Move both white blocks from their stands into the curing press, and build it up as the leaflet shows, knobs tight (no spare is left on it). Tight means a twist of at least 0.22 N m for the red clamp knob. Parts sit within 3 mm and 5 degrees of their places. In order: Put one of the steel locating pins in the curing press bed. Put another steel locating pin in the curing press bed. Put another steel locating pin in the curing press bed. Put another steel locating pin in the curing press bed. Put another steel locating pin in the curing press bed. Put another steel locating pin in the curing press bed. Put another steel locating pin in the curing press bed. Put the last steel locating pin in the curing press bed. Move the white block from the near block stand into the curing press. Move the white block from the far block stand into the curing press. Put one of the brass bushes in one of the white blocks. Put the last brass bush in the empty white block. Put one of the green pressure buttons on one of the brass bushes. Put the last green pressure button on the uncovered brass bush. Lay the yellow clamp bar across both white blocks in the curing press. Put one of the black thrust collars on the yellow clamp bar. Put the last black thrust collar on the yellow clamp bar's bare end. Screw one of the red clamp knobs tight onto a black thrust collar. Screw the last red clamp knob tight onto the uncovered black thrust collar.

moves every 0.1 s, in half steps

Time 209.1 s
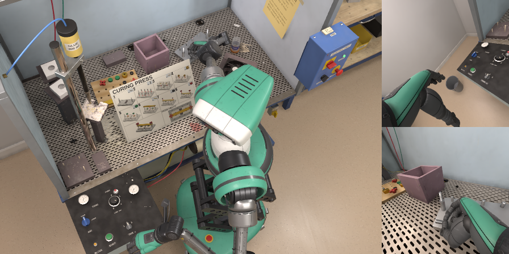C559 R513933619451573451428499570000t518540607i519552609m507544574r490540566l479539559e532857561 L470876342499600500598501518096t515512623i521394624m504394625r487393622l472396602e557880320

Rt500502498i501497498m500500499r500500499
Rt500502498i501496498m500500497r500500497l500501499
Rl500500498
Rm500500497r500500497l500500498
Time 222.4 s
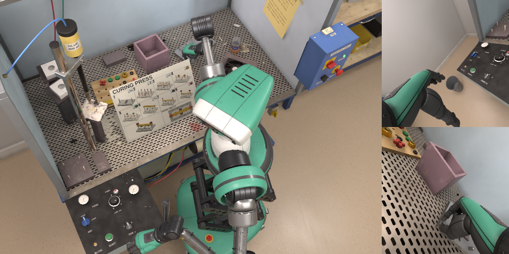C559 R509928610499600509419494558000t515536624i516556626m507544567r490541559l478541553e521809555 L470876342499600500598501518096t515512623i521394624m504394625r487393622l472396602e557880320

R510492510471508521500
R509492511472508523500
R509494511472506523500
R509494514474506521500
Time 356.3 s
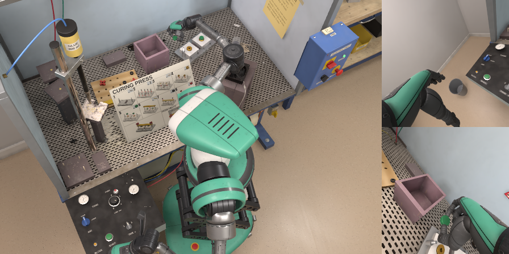C559 R490899622498600501422498563011t517528606i517564608m506545563r490543556l478541551e557840539 L450876330499600500598501518096t515512623i521394624m504394625r487393622l472396602e536880308

R586556542
R572568536501504499500
R555574528
R534568517
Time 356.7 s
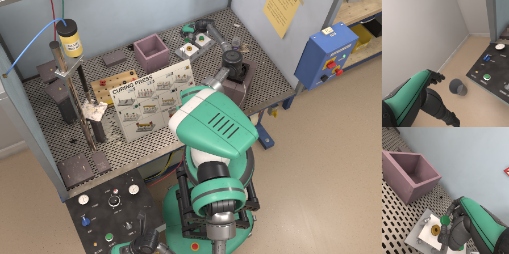C559 R507913631498600501424498565011t517528606i517564608m506545563r490543556l478541551e556850540 L450876330499600500598501518096t515512623i521394624m504394625r487393622l472396602e536880308

R517556509
R507540504
R504528501
R503516500
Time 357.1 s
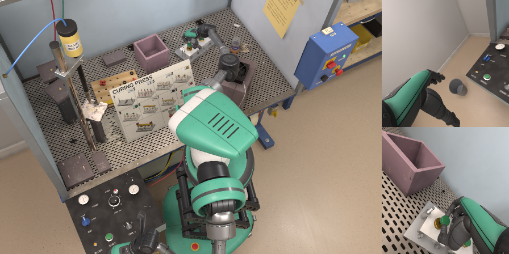C559 R509922633498600501424498565011t517528606i517564608m506545563r490543556l478541551e553855540 L450876330499600500598501518096t515512623i521394624m504394625r487393622l472396602e536880308

hold
R500502500
hold
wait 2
R500502500
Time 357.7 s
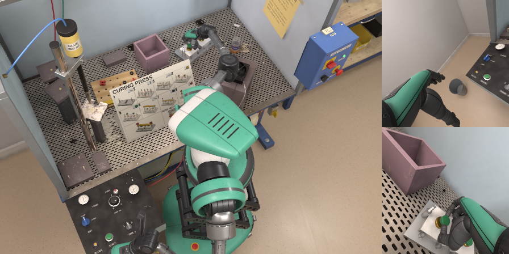C559 R509924633498600502424498565011t517528606i517564608m506545563r490543556l478541551e553856540 L450876330499600500598501518096t515512623i521394624m504394625r487393622l472396602e536880308

R501506499
R500508500
R500508503
R499508501
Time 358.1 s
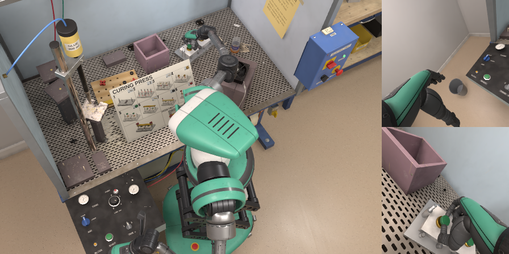C559 R510925633498600502424497565011t517528606i517564608m506545563r490543556l478541551e552857540 L450876330499600500598501518096t515512623i521394624m504394625r487393622l472396602e536880308

R500506500
R500504500
hold
hold
hold
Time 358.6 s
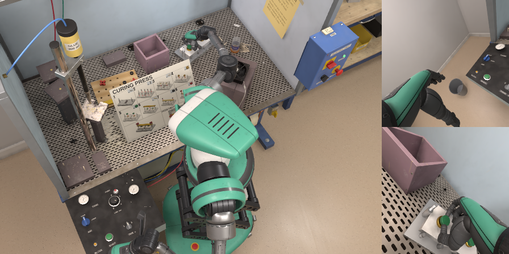C559 R509926633498600502424497565011t517528606i517564608m506545563r490543556l478541551e552858540 L450876330499600500598501518096t515512623i521394624m504394625r487393622l472396602e536880308

R500504500
R500508500t500504499i501494497
Rt500501499i500498499
R500502500t500499500i500501500
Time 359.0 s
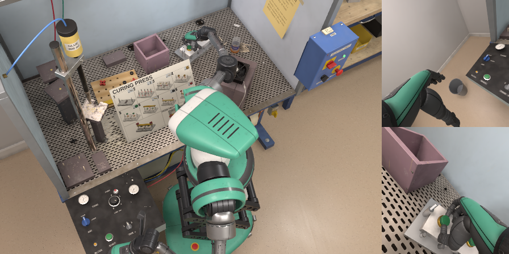C559 R509927633498600502424498565011t517528607i517564608m506545563r490543556l478541551e552858540 L450876330499600500598501518096t515512623i521394624m504394625r487393622l472396602e536880308

Rt500498500i500501500
Rt500498500i500502500
Rt500497500i500502500
Rt499495500i499506499m500500502r500499501l500499501
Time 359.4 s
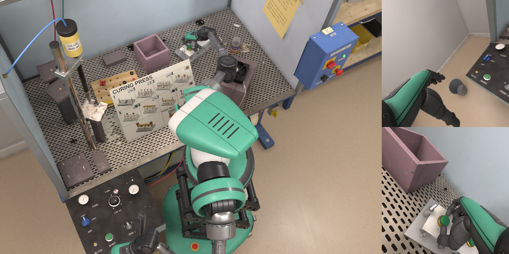C559 R509927633498600502424497565016t517525607i517567608m506545563r490543556l478541551e551858540 L450876330499600500598501518096t515512623i521394624m504394625r487393622l472396602e536880308

Rm500499506r500499502l501498503
Rm500500506r500498506l501498505
Rm500500506r500499504
R500498500m500500505r500497504
